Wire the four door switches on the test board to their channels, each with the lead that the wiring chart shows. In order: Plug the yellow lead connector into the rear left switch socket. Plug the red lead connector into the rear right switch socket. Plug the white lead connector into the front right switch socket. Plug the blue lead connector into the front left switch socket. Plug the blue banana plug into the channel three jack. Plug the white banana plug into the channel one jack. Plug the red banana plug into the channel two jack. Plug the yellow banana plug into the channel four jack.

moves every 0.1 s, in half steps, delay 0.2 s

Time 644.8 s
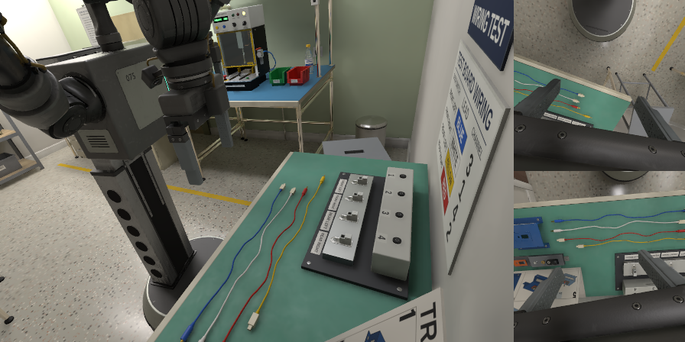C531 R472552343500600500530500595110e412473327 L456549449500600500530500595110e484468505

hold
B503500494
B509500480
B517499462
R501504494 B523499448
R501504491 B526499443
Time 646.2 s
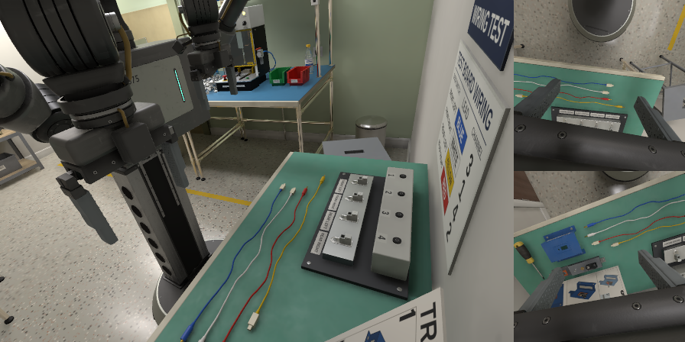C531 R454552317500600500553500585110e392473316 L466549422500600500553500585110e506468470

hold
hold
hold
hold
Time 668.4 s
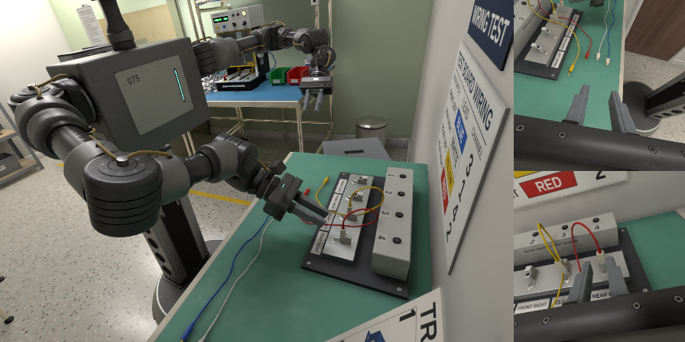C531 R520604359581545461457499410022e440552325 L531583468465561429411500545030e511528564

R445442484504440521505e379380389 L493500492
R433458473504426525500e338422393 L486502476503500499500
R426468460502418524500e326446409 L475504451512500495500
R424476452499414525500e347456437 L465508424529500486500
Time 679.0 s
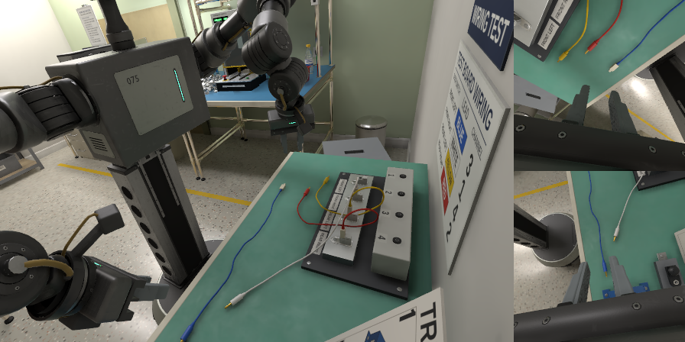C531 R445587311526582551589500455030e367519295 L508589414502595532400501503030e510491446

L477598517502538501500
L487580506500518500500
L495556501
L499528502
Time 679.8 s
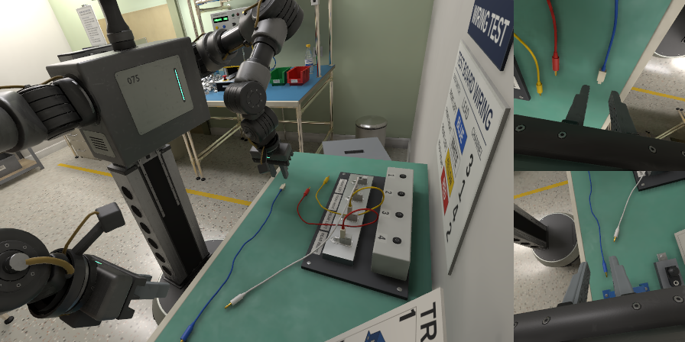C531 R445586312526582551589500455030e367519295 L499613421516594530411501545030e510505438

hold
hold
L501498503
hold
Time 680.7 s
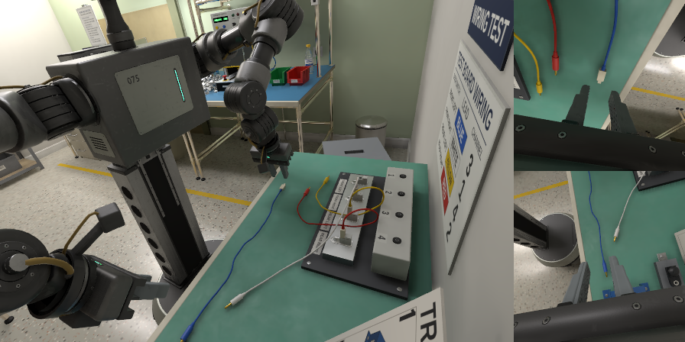C531 R445586311526582551589500455030e367519295 L499613421516594531411501545030e510505438

L501546503510498494500
L500548504509498496500e496558479
L501542503e503554490
L501530503
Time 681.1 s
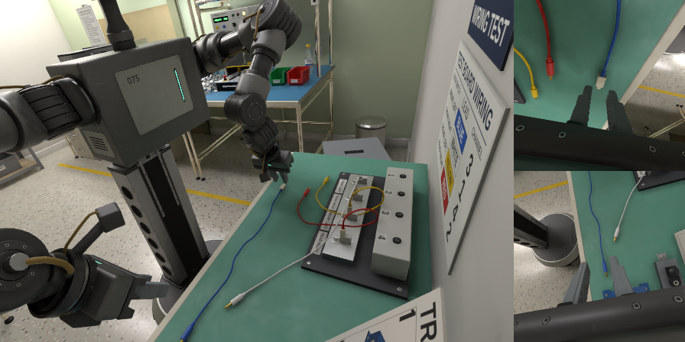C531 R445586311526582551589500455030e367519295 L499620422518592536410500544023e508511434

L501518503498500499477
L499508502
hold
hold
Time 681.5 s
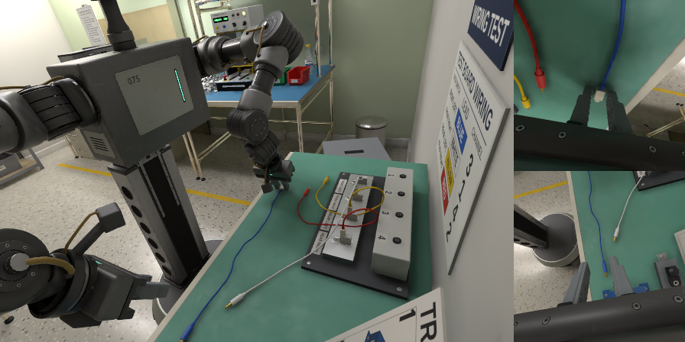C531 R445586311526582551589500455030e367519295 L499626422518591538410500544023e509519432

hold
hold
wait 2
L503490499
L503472499500498500500
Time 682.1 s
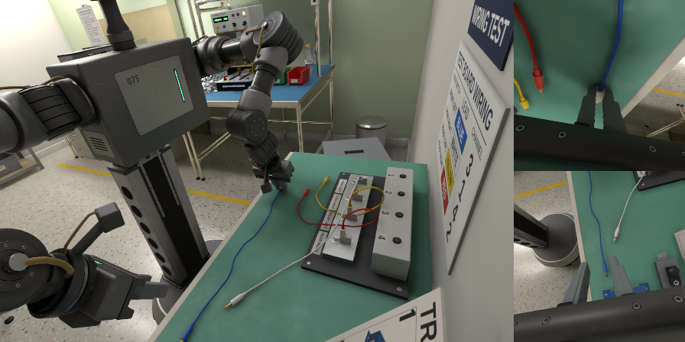C531 R445586311526582551589500455030e367519295 L499626422518591537410500544012e509519432

L505444499500488500500
L508422498500472500500
L514416499502448501500
L520424498502428501500e516446537
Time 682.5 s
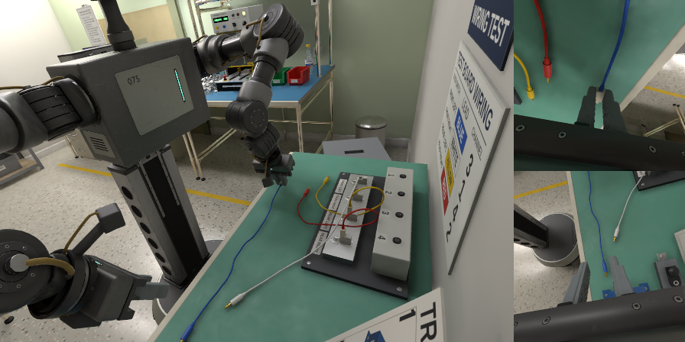C531 R445586311526582551589500455030e367519295 L500619422516591538408500539012e509515434

L528432495502416501500e517456538
L534438489500414500500e525470545
L539446488497412498500e536486553
L546454488492414498500e538486561
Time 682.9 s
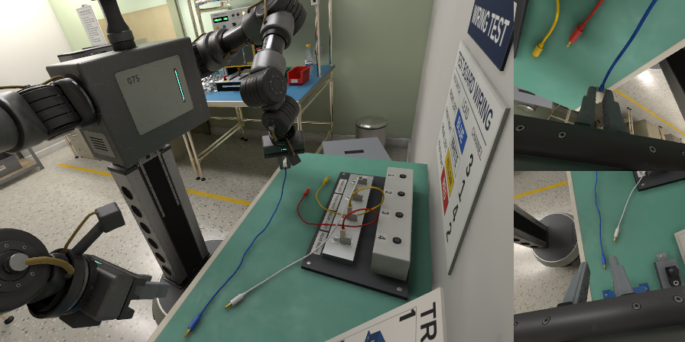C531 R445586311526582551589500455030e367519295 L504604421496591542400500491012e512504441

L551464488479420488500e548484588
L552474486467426477500
L550482485459434463500
L551486483456440452500
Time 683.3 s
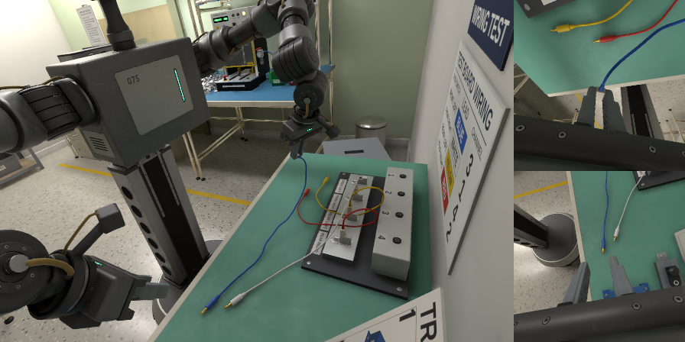C531 R445587311526582551589500455030e367519295 L513596418481595526421501438012e520501454

L557488482455452442500
L564490481457466434500
L569492480459482428500e497486505
L574492480459492423500
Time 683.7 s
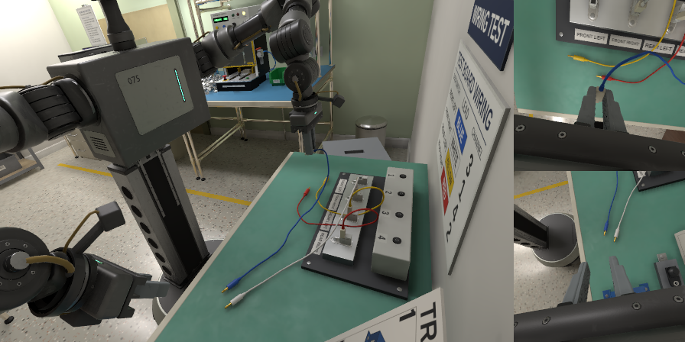C531 R445586312526582551589500455030e367519295 L524593415511599494450500413012e528499473

L577494480458498420500
L578498481461500420500
L584510479463502423500
L585526477467502433500e490590418
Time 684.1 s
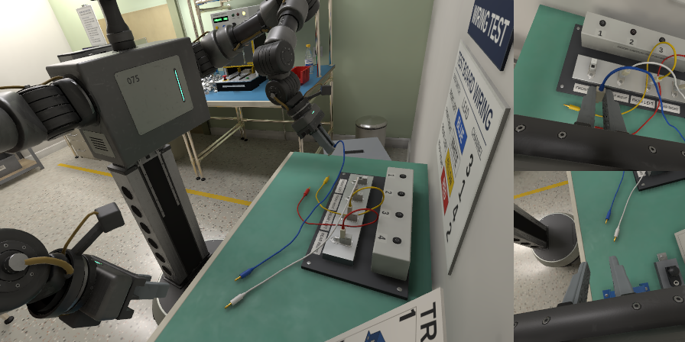C531 R445586312526582551589500455030e367519295 L539592412558576471456499410012e527499471

L569554480479502456500
L549574487e516588500
L528570495e523572532
L512550503e520552533
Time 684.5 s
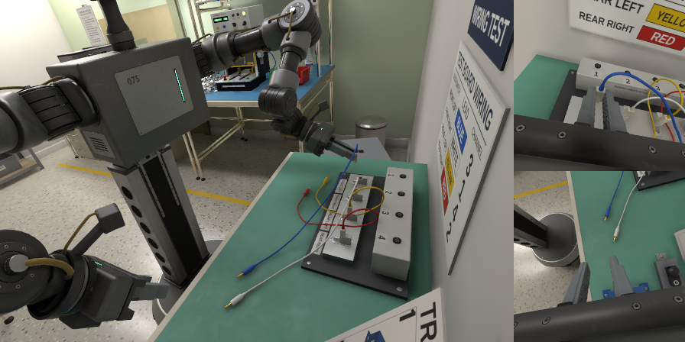C531 R445587311526582551589500455030e367519295 L553598407581543459455499411012e526514458

R499500502 L503526502e513528521
hold
L498502499
hold
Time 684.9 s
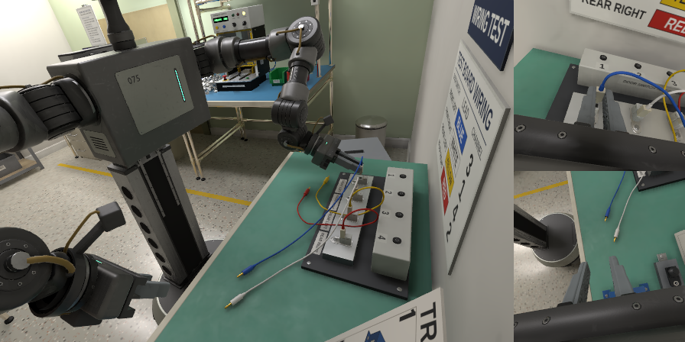C531 R445586312526582551589500455030e367519295 L556607407581542459455500411012e530526463

hold
L502504501
L502508501e503508506
L502510501e506512510
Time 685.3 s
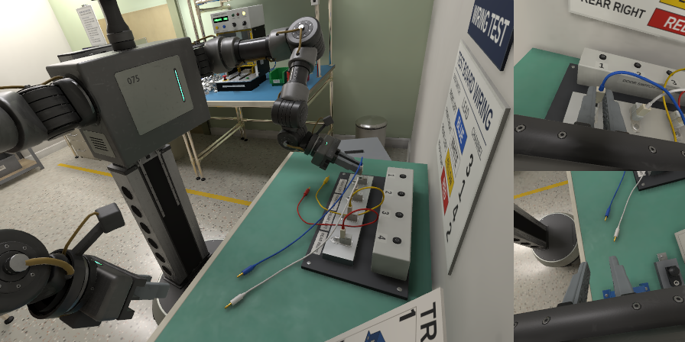C531 R445587311526582551589500455030e367519295 L556607407581542459455500411012e530526464

L501512503e505514512
L499512502e504514509
L497512501e504516509
L498510499e504514509
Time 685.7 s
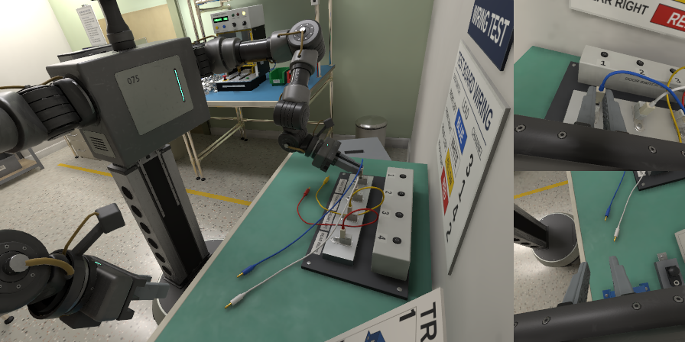C531 R445587311526582551589500455030e367519295 L556609407581543459455500411012e531528465

L499514502e503514511
L499516502e501512510
L498520503502502504500e506506510
L499522502e504506509
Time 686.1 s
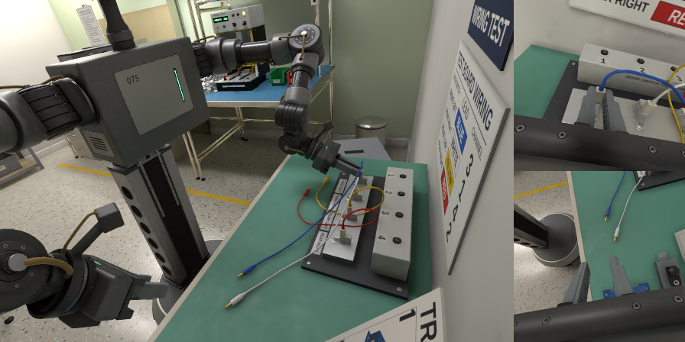C531 R445586311526582551589500455030e367519295 L556610407581541459455500411012e532531467

L499524502503500506500e502510508
L498522503e502512508
Le500504500
hold
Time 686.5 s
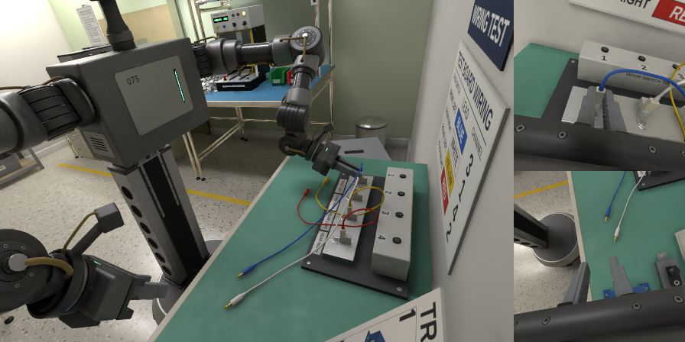C531 R445586312526582551589500455030e367519295 L556612407581541459455500411012e532532469

hold
hold
L499510502
L499504502504500505510
L499502502
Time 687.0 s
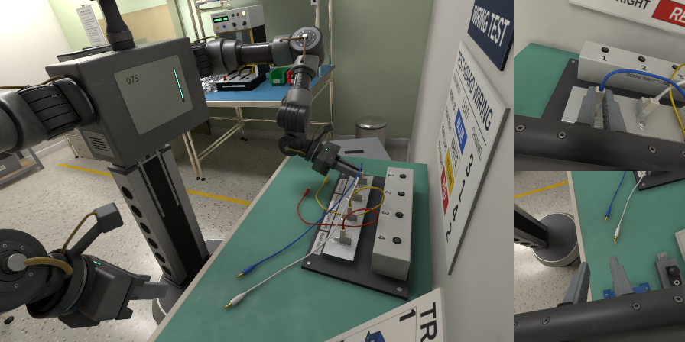C531 R444587312526582551589500455030e367519295 L556612407581541459455499411012e533533470

hold
hold
L495498501
L483492506
